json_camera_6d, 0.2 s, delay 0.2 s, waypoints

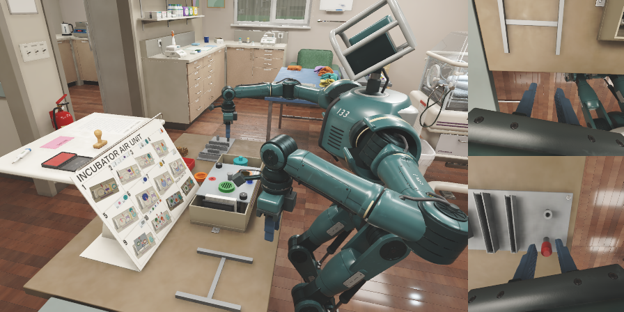R -31 -113 1515, -2 89 45, -3 -45 89, 33. L 91 177 711, -1 89 46, 42 -41 81, 33. Base. Camera 630, 2 -89 -45
{"right": {"position": [-0.031, -0.113, 1.515], "rotation": [-1.000, -0.001, -0.031, -0.027, -0.452, 0.892], "gripper": 0.033}, "left": {"position": [0.091, 0.177, 0.711], "rotation": [-0.907, -0.200, 0.370, 0.420, -0.413, 0.808], "gripper": 0.033}, "base": [0.000, 0.000, 0.000]}

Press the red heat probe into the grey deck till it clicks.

{"right": {"position": [-0.030, -0.113, 1.516], "rotation": [-1.000, -0.007, -0.025, -0.019, -0.449, 0.893], "gripper": 0.000}, "left": {"position": [0.091, 0.177, 0.711], "rotation": [-0.907, -0.200, 0.370, 0.420, -0.413, 0.808], "gripper": 0.033}, "base": [0.000, 0.000, 0.000]}
